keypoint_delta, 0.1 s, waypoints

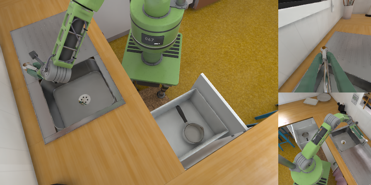R -545 737 457, -72 57 40, 49 0 87, 19. Camera 1788, -1 92 40, 100 1 0

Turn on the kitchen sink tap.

R470458517547546496528546464
